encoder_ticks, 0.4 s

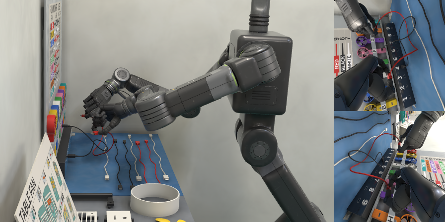R joints 33 21 -8 80 68 -70 -113, 607 -198 124, 76 13 -64, -16 99 0, 3, tips 18 34 106, 19 57 108, 7 46 62, -10 43 55, -22 42 51. L joints 65 14 -90 97 5 -82 26, 525 0 116, 56 52 -65, -68 73 0, 5, tips 17 -33 106, 19 -61 108, 6 -45 62, -10 -43 55, -23 -42 51. Torso joints 341. Base. Camera 239 1630 601, 2 -97 -23, -100 -4 6
2426,2287,1952,2963,2818,1255,767,3,18,34,106,19,57,108,7,46,62,-10,43,55,-22,42,51,2783,2203,1020,3156,2104,1111,2343,5,17,-33,106,19,-61,108,6,-45,62,-10,-43,55,-23,-42,51,341,0,0,2048

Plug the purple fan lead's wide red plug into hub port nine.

2533,2239,1923,2750,2846,1266,641,0,18,44,100,21,46,100,7,46,61,-10,43,55,-22,42,51,2800,2222,996,3194,2112,1202,2303,0,19,-43,101,20,-52,103,6,-45,62,-10,-43,55,-22,-42,51,340,0,0,2048
